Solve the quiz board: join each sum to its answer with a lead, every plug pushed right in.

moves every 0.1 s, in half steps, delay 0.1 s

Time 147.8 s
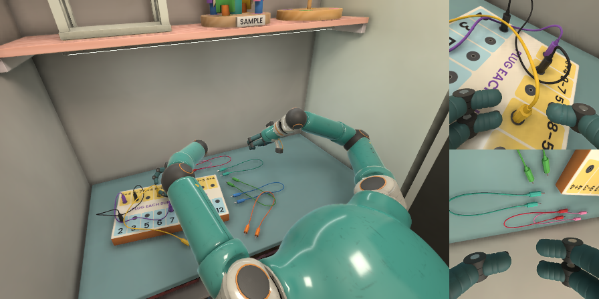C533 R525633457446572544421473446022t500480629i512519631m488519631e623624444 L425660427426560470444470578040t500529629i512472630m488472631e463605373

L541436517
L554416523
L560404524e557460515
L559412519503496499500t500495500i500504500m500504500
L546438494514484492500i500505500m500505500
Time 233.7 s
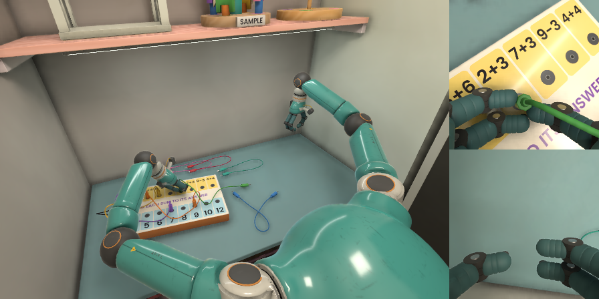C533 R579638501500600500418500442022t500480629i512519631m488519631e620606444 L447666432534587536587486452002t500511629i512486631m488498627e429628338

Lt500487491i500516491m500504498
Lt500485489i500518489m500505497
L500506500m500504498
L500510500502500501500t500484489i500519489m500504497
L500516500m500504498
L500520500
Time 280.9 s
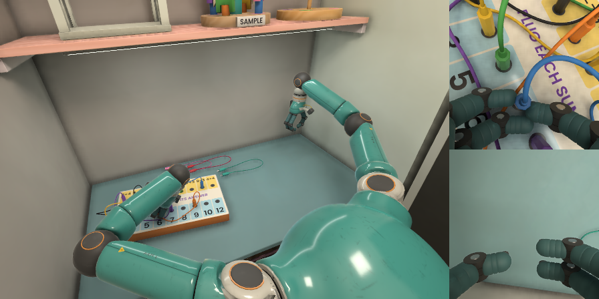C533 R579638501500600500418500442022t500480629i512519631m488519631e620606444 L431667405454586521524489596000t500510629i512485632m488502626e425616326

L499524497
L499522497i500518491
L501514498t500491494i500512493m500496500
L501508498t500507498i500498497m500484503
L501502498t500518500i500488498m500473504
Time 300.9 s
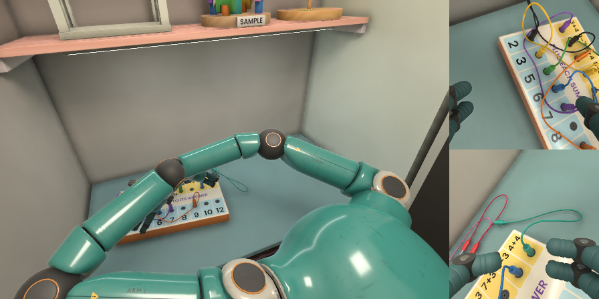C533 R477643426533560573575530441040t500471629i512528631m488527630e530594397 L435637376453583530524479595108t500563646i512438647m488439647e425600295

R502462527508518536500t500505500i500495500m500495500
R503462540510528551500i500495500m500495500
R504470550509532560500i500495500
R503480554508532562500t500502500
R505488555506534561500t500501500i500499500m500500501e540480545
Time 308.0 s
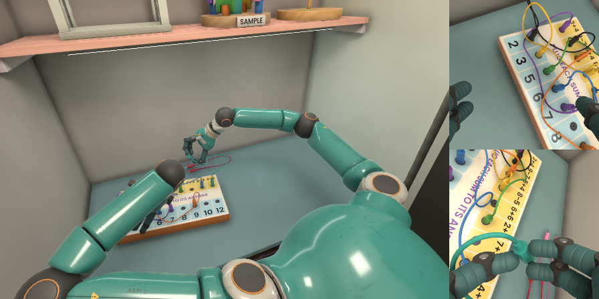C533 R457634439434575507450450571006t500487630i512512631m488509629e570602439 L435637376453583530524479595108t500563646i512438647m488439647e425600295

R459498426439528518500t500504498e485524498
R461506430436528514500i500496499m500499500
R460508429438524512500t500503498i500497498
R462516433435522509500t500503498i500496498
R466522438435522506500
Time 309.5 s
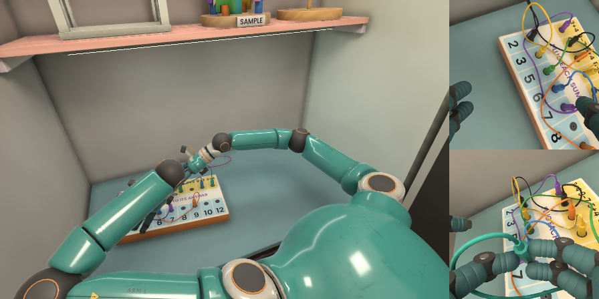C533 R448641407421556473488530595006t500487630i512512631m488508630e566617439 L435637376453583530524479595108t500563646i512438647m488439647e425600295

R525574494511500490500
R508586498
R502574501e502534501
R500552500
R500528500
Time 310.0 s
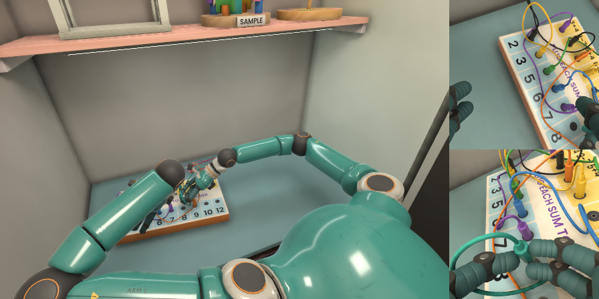C533 R453660407425561476490524596006t500487630i512512631m488508630e569622441 L435637376453583530524479595108t500563646i512438647m488439647e425600295

hold
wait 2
R498502499
R499506497
R501508498
R500506500t500504498i500496498m500499499
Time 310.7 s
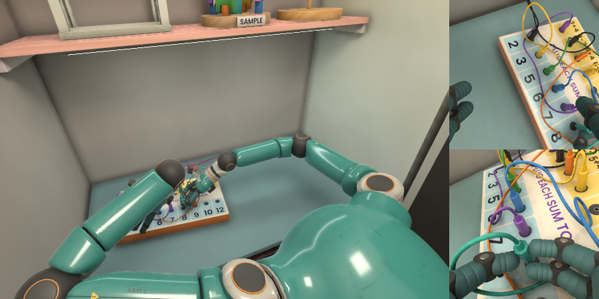C533 R452663406425561476490524596006t500487630i512512631m488508630e569624441 L435637376453583530524479595108t500563646i512438647m488439647e425600295

R500506500502500494500t500507496i500493497m500496498
R500506500502500489500t500511493i500489494m500493496
R500504500506500483500t500508495i500491496m500496498
R500506500509500475500t500508495
R501504498510500473500i500490495
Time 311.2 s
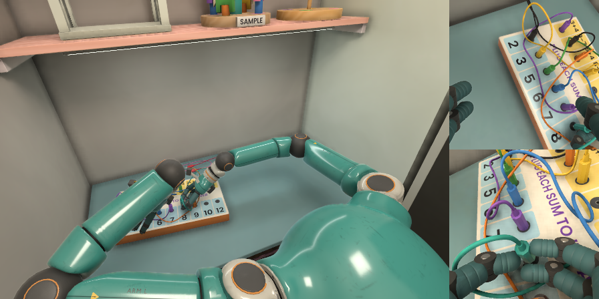C533 R453665406430568478491523597003t500488630i512513632m488503627e566623440 L435637376453583530524479595108t500563646i512438647m488439647e425600295

R501504498510500473500t500509495
R498502499511500471500
R498502499510500473500
R500502500506500483500
Ri500489495e494488494
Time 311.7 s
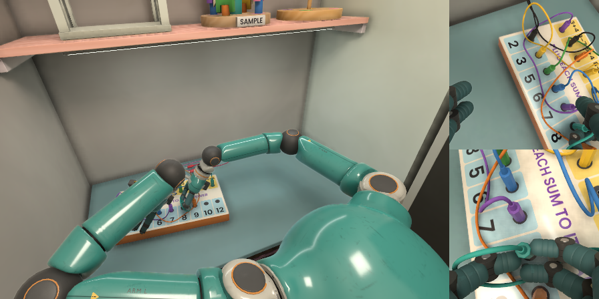C533 R453666406449585486496514599002t500489630i512513632m488503627e555615433 L435637376453583530524479595108t500563646i512438647m488439647e425600295

Rt500509494m500499500
R500502500t500511493i500487494m500498499
Rt500513491i500486492m500496498
Rt500509494i500488494m500499500
R500504500t500510494i500487494
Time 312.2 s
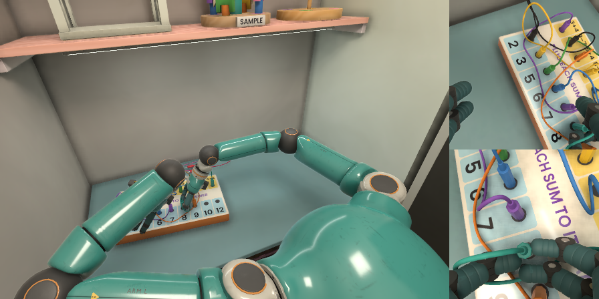C533 R453666406452587487496513599001t500489630i512514632m488501626e554613432 L435637376453583530524479595108t500563646i512438647m488439647e425600295

R502506501502500501500t500512492i500485493m500499500
R502512501t500514491i500484492m500497499
R502520501t500515490i500482491m500496498
R500524500t500517488i500481489m500495497
R499522502t500517487i500480489m500495497
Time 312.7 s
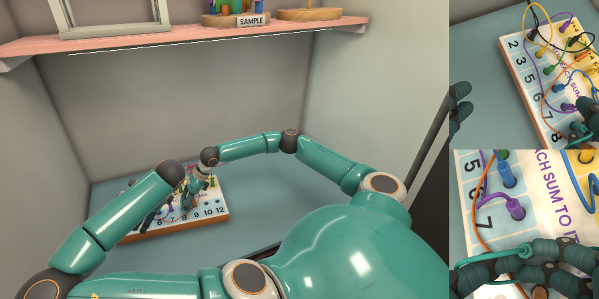C533 R453667406451586487496513599000t500490630i512514632m488500626e555614433 L435637376453583530524479595108t500563646i512438647m488439647e425600295

R501522503
Ri500482490
R501516503t500512492i500485492m500502500
R501512503t500498498i500499496m500515503
R501506503t500484500i500511498m500522504
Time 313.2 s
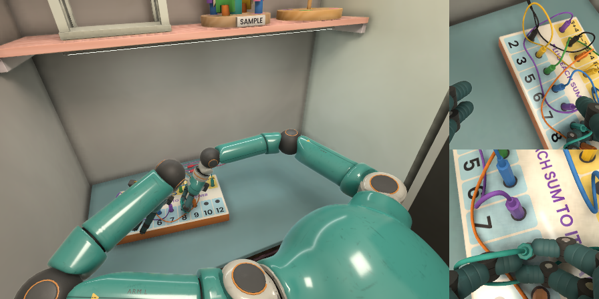C533 R453668406451586487496512599000t500490629i512514632m488500626e555615433 L435637376453583530524479595108t500563646i512438647m488439647e425600295

R502498501t500481501i500513499m500524504
R501480498499500502500t500481501i500514500m500518502
R500474500498500503500t500485501m500515502
R498478503492500516500t500488502i500502500m500507501
R495484508481500533500t500496504i500495500m500496500
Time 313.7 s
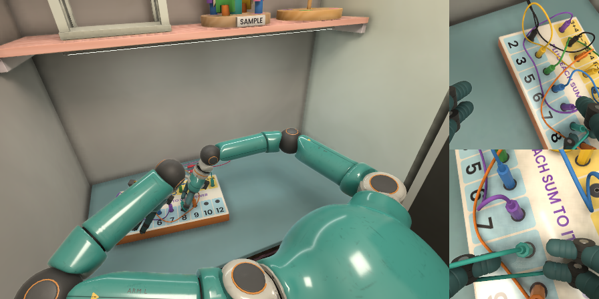C533 R453665407449585486496514599041t500469630i512528630m488526630e555614433 L435637376453583530524479595108t500563646i512438647m488439647e425600295

R497486512475498543500t500506501i500490498m500489498e563550538
R497486512475498546500t500514498i500487496m500485496
R497492508483498530500t500513495
R500500504494500510500t500507495i500493499m500492499
R499500502t500501497i500497501m500496501
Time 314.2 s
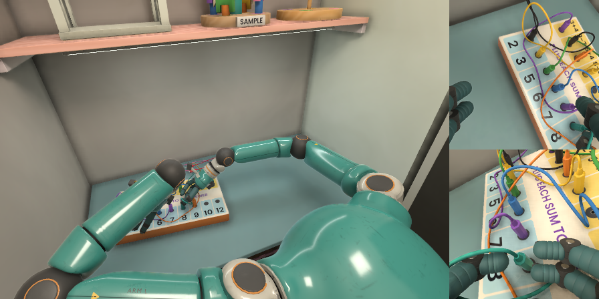C533 R452661409426561471488530595018t500479628i512515627m488512627e569625441 L435637376453583530524479595108t500563646i512438647m488439647e425600295

R500500500500500500500t500498500i500498502m500498502
Ri500498502m500498502
Rt500500502i500498502
R502500501m500499501
R505494508i500502501m500503501
R510486518t500501501i500506501m500508501
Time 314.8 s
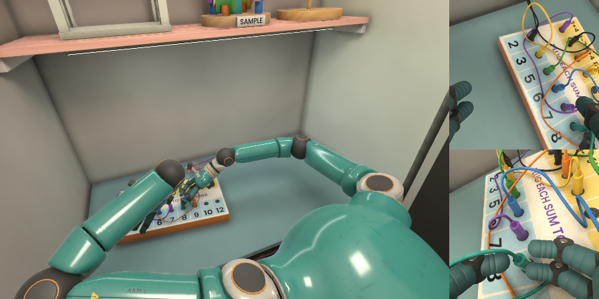C533 R452661409426561471488530595014t500479629i512512630m488509629e569626441 L435637376453583530524479595108t500563646i512438647m488439647e425600295

R516474527i500507501m500510501
R522464536
R526460533i500504500
R528458530i500503500
R529458528
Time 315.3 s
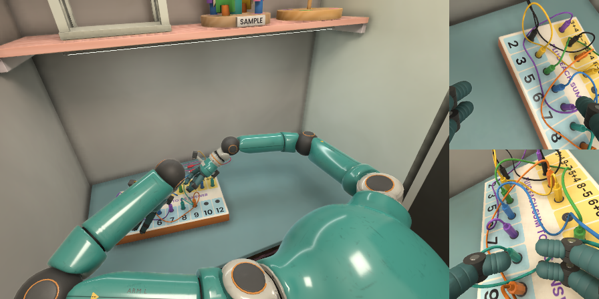C533 R457652417426561472488530595022t500479629i512519631m488518631e574623443 L435637376453583530524479595108t500563646i512438647m488439647e425600295

R531458527
R532460525i500499500e535478508
R534460524i500499500e531478508
R536460521e533482507
R534466517e532488506
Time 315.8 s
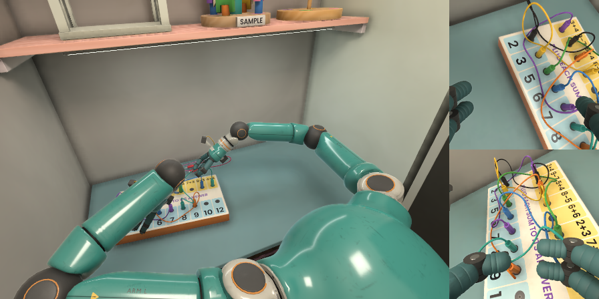C533 R466641424426561472488530595022t500479629i512519631m488519631e583618445 L435637376453583530524479595108t500563646i512438647m488439647e425600295

R525472513499500502500e524486503
R516486508e515496502
R507492504e509498501
hold
hold
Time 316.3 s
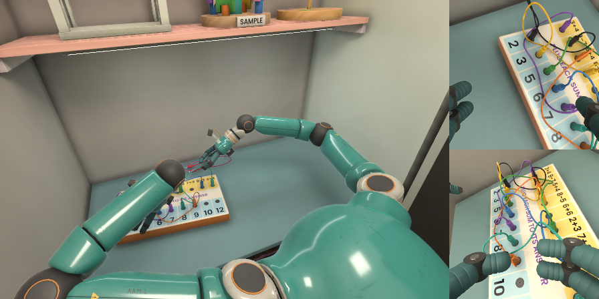C533 R471636427425560472488530595022t500479629i512519631m488519631e589616446 L435637376453583530524479595108t500563646i512438647m488439647e425600295

R500502500
hold
hold
R504490509500504496500
R506478525503510492500
R509476553504522486500
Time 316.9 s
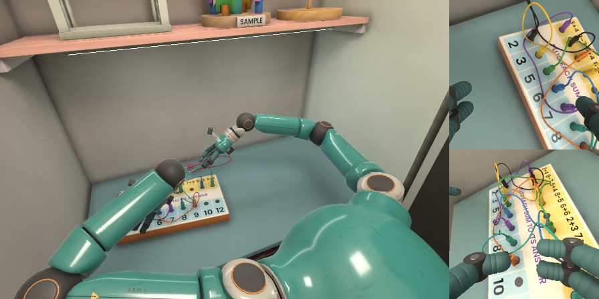C533 R472634429426562474491530595022t500479629i512519631m488519631e589614446 L435637376453583530524479595108t500563646i512438647m488439647e425600295

R516482583506532480500
R521490601507536478500
R521500608506538480500
R518512606507538481500
R517520603509536482500e484478492
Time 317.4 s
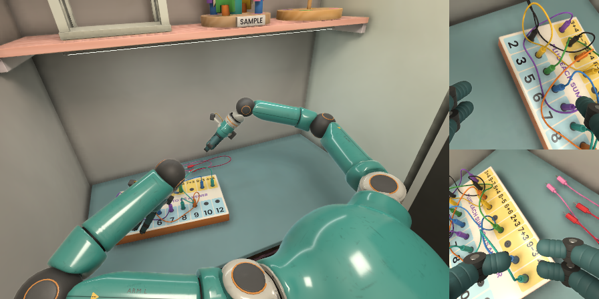C533 R476632454434575499525523594022t500479629i512519631m488519631e588606445 L435637376453583530524479595108t500563646i512438647m488439647e425600295

R518528602510536485500
R519538600510536488500
R518550595510534488500
R517560589509532489500
R512572581511532490500
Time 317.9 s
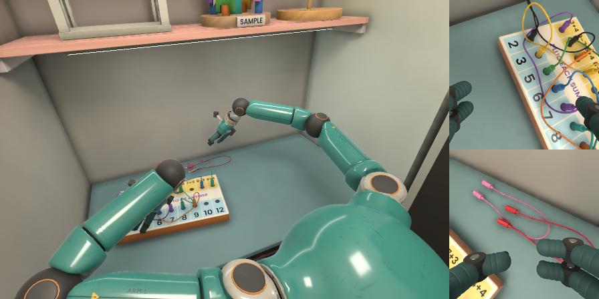C533 R481643482449582525557510582022t500479629i512519631m488519631e582604443 L435637376453583530524479595108t500563646i512438647m488439647e425600295

R511582569512528493500
R509594553509524494500e476534497
R507600540508520495500
R504588524507512497500
R501566510
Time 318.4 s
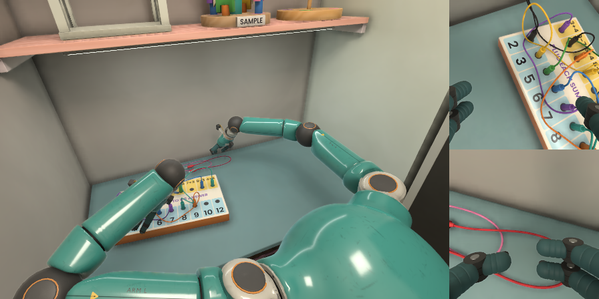C533 R484668498462582542574500567022t500479629i512519631m488519631e575613443 L435637376453583530524479595108t500563646i512438647m488439647e425599295

R500532504
R500512500
R500500500500502500500
hold
R500500500500500500500
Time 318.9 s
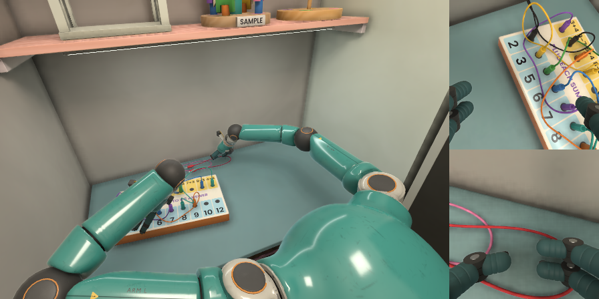C533 R484674499462582543575500566022t500479629i512519631m488519631e574618443 L435637376453583530524479595108t500563646i512438647m488439647e425599295

hold
R500508500
R500516500
R500522500
R500522500
R508516498
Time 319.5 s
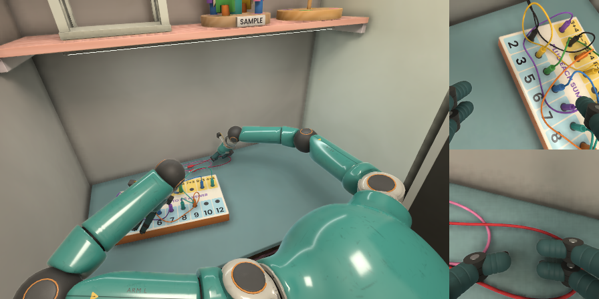C533 R484677499462582543575500566022t500479629i512519631m488519631e573620443 L435637376453583530524479595108t500563646i512438647m488439647e425599295

R520508494497500498500
R539502487495500497500e536482514
R555502481493500493500e552478514
R566500475491500492500
R563500472491500492500
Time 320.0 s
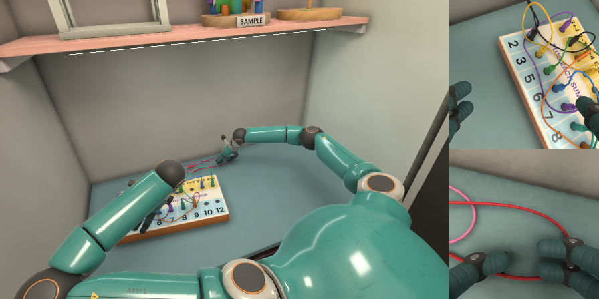C533 R492680496465585540575500566022t500479629i512519631m488519631e581618445 L435637376453583530524479595108t500563646i512438647m488439647e425600295

R562502466491500492500
R558502461490500494500
R556502457492500495500
R553502453491500492500e549484501
R550502451491500492500e542478498
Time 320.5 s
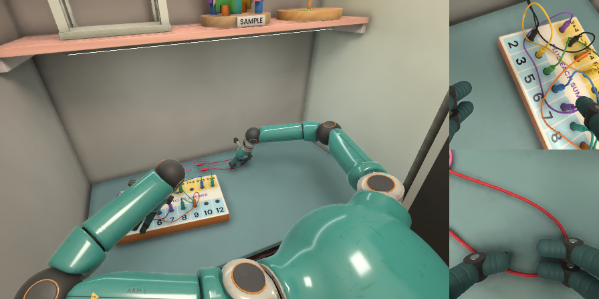C533 R509680486470589534575500566022t500479629i512519631m488519631e598615447 L435637376453583530524479595108t500563646i512438647m488439647e425600295

R548502450491500492500
R545502448491500492500
R544504445491500492500
R543504444490500494500
R541504443490500494500m500501501
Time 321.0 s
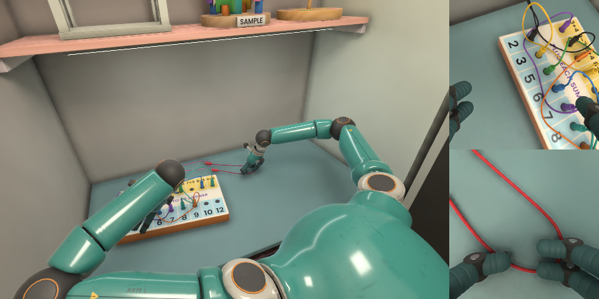C533 R522680472477594527575499566022t500479629i512519631m488518630e609611446 L435637376453583530524479595108t500563646i512438647m488439647e425599295

R539504442491500492500
R538504441491500492500e523486493
R534504439491500492500
R533504438491500492500m500502501
R531504437490500494500
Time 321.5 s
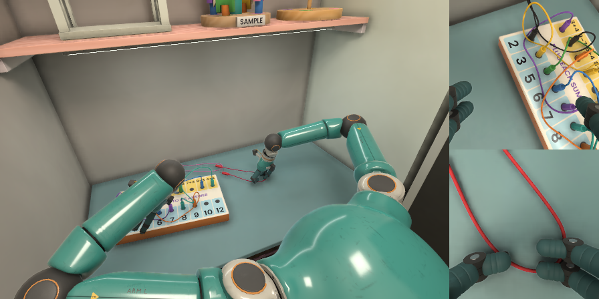C533 R533680456484597520575499566022t500479629i512519631m488518630e617608445 L435637376453583530524479595108t500563646i512438647m488439647e425600295

R530504438490500494500
R529504436491500492500
R528504435491500492500m500501501
R522504447492500495500
R516502463e502494497
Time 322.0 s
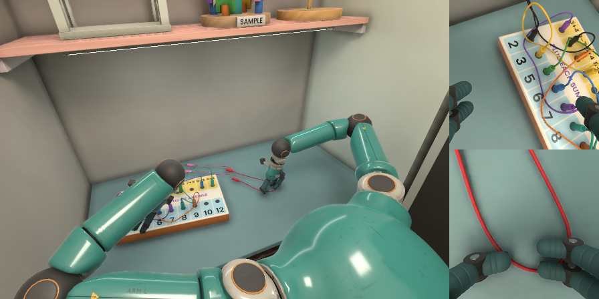C533 R542681439491599512575499566023t500479629i512519631m488520630e620607444 L435637376453583530524479595108t500563646i512438647m488439647e425600295

R508482479497500498500m500500502e505482496
R501452491
R498434499m500499500
R498432499m500499499
R498454499
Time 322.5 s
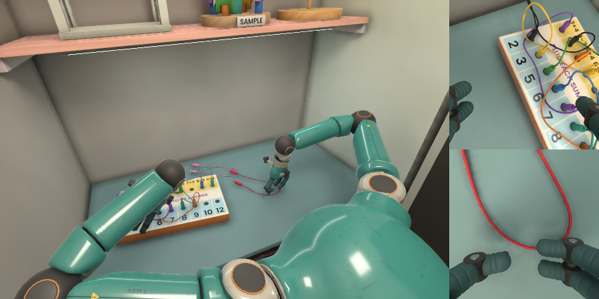C533 R545672433492599509575499566023t500479629i512519631m488520632e622602442 L435637376453583530524479595108t500563646i512438647m488439647e425600295

R499480502
hold
hold
R499480502 L507500507507492497500t500497500i500501500m500501500
R503454507499500502500 L515500517514480492500t500489500i500510500m500509500
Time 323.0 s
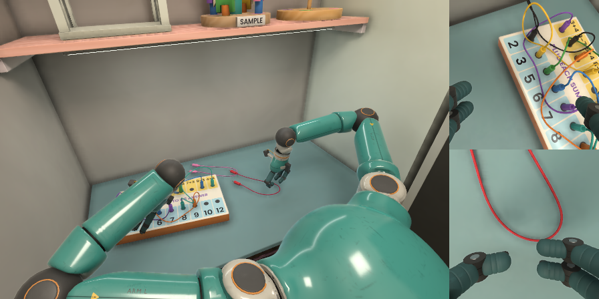C533 R545666433493599509575499566023t500479629i512519631m488519631e623600442 L435637376453583530524479595108t500563646i512438647m488439647e425600295

R514426526497500501500 L529500533522466488500t500488500i500512500m500511500
R527410548497500498500 L544502547530454483500t500491500i500511500m500511500
R537416569495500497500e530478483 L552504557533448481500t500495500i500512498m500511499e502504589
R544430583495500497500e527482484 L554504560536446480500t500496499i500512493m500512494
R550446593 L559504564537448479500t500495500i500513489m500512490
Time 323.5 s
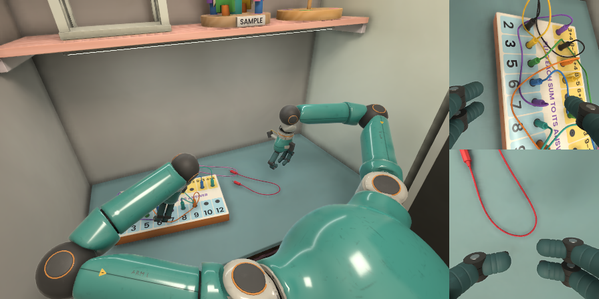C533 R550647444493600507575500566023t500479629i512519631m488519631e629595438 L444637386452582533488457590082t500551646i512452646m488452647e424601311

R553458600498500496500 L561506565536448478500t500493496i500512486m500513485e523492591
R555468604496500495500 L561506568536448478500t500492493i500511490m500511489e535472586
R557478605 L563508569537448479500t500491490i500510495m500510494e540470582
R555486607498500496500 L563510569538448477500t500488487i500509498m500510498e542480579
R554492608498500496500 L563510569537448476500t500490491i500505500m500505500e546484577
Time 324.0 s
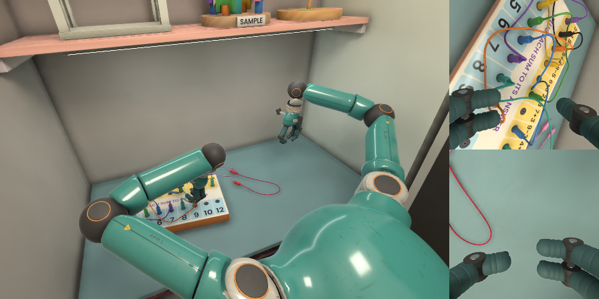C533 R562636468496600504575501566023t500479629i512519631m488519631e632595437 L458639402451580536445440558053t500541641i512471631m488470631e432598336

R554502608498500496500 L561512568537450476500t500492495i500505500m500505500e551486573
R553510603498500496500 L563512569537450476500t500495498i500504500m500504500
R540518575498500496500 L564514567537450476500t500495500
R522522547 L564518567538450474500t500495500e558510565
R509516523 L560520566538450474500t500496500e561504558
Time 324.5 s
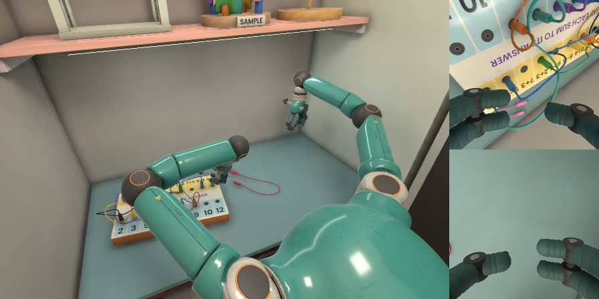C533 R578636498499600499575501566023t500479629i512519631m488519631e623597441 L478642423450577539415447496030t500527629i512480630m488480631e446597357

L561520565538452474500t500492497i500504498m500504498e562516556
R500500500501500498500 L562524566538452474500t500499500i500501500m500501500e564528555
L559530564538452474500t500496498i500504498m500504498e561536549
L557536563539452473500t500500501i500498501m500499501e564540545
L555542559539452473500i500498501m500498501
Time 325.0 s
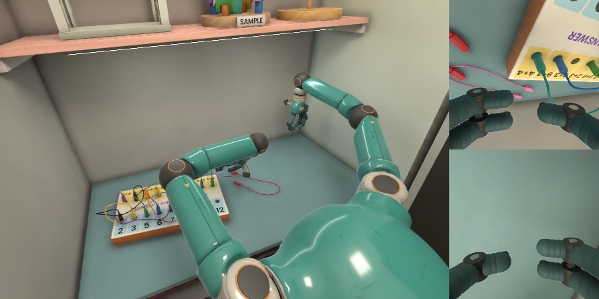C533 R579638501500600500575500566023t500479629i512519631m488519631e621597441 L493648440450575542419475447021t500521628i512482630m488482630e464602373

L551552554539452473500
L544560547536456473500
L530560531525470480500
L513548513513486491500
L504526505
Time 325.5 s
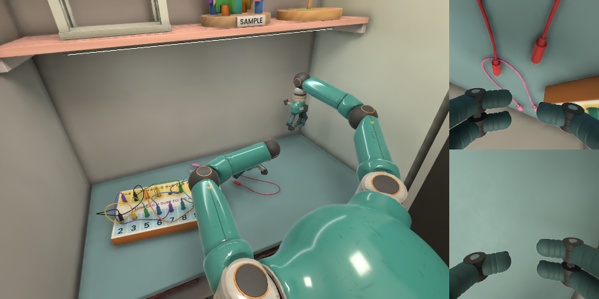C533 R579638501500600500575500566023t500479629i512519631m488519631e621597441 L507663455449573545450518415022t500520629i512481630m488481630e480616381

L502508501
hold
hold
L497512498500496500500
L497524493500490500500
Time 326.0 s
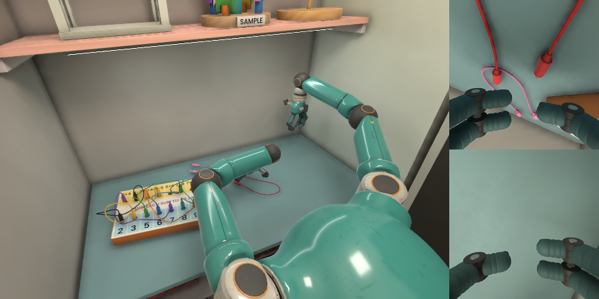C533 R579638501500600500575500566023t500479629i512519631m488519631e621597441 L507666456449573546452520415022t500520629i512481630m488481630e480619382

L496532491500484500500
L498534489500480500500
L496534491500484500500
L498530496500492500500
L498526499e506508502
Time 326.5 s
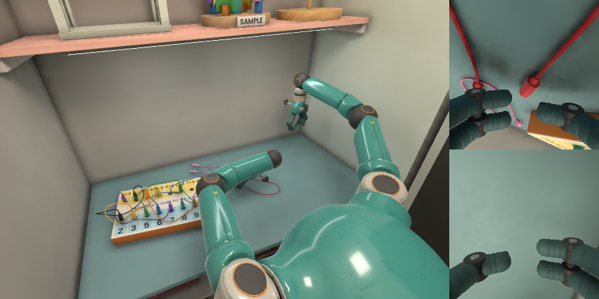C533 R579638501500600500575500566023t500479629i512519631m488519631e621597441 L506675454443573538464520409022t500520629i512481630m488481630e484624382

L501522498
L501512498
L500504500
hold
Lt500496500i500504500m500504500
Lt500495500m500505500
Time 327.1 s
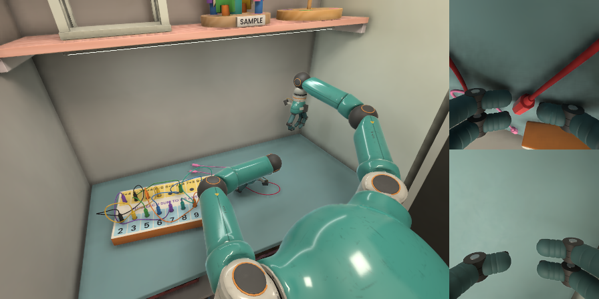C533 R579638501500600500575500566023t500479629i512519631m488519631e621597441 L506679453443573538465520408022t500520629i512481630m488481630e484626382

Li500504500m500505500
Lt500497500i500505500m500505500
Lt500498500m500505500
Lt500497500i500505500
Lt500497500
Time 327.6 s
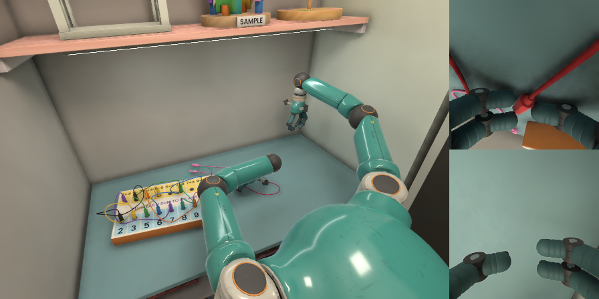C533 R579638501500600500575500566023t500479629i512519631m488519631e621597441 L506679454443573538465520409012t500515629i512485630m488488631e485626382

Lt500501500i500500501m500501500
Lt500496497i500504498m500505497
Lt500490493i500508495m500509494
Lt500487491i500511494m500511493
Lt500490494m500507497
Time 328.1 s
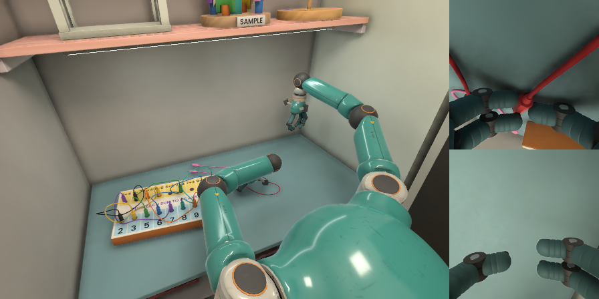C533 R579638501500600500575500566023t500479629i512519631m488519631e621597441 L506679453443573538465520408005t500512628i512487630m488493628e484626382

Li500512495
Lt500491496i500511496m500501502
L500500500t500493497i500510497m500500502
L500494500t500495497i500509497m500498502
L499484502t500497498i500507498m500497502
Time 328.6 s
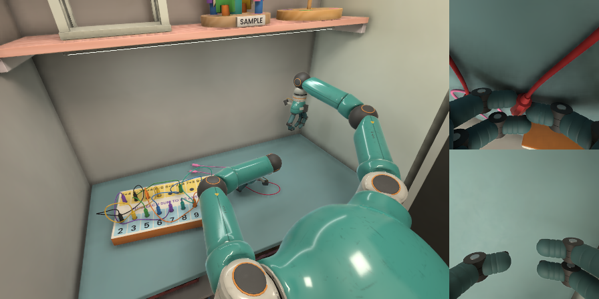C533 R579638501500600500575500566023t500479629i512519631m488519631e621597441 L506679453443573538465520408001t500510629i512486630m488499626e484626382

L499462502t500499499i500505498m500496502
L500450500t500501500i500504499m500495503
L500464500m500496502
L500488500500498500500
Li500502499
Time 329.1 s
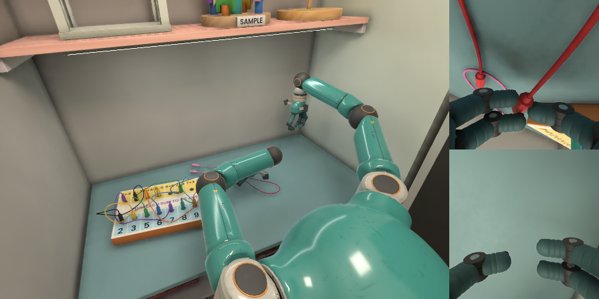C533 R579638501500600500575500566023t500479629i512519631m488519631e621597441 L506670453443573538465520409005t500512629i512487631m488494629e484621382

hold
L500496500
L501478498
L499454497t500498499
L495418492503496495500i500503498e486454496
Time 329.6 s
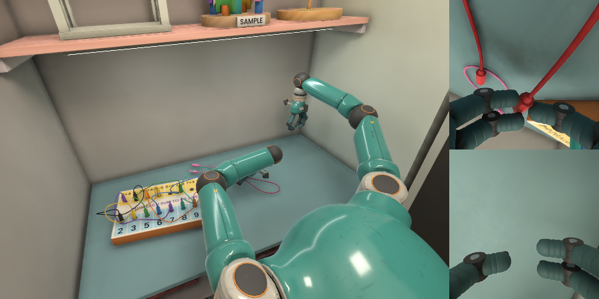C533 R579638501500600500575500566023t500479629i512519631m488519631e621597441 L506668453443573537466520408005t500513629i512487631m488493630e484620382

L491390485510490488500e474428488
Re500496500 L486380474517484477500e460400474
L479386465520478468500e445404463
L471410460521474456500e427434454
L464432460523472446500e411462446
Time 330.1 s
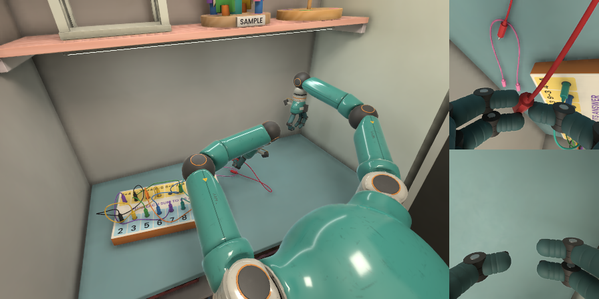C533 R579638501500600500575500566023t500479629i512519631m488519631e621597441 L503640448450577540481535408005t500512629i512487631m488493630e475600377

L457452468520472439500
L456470476515476439500
L452482486510478435500
L450490492506480435500
L446494499503482433500
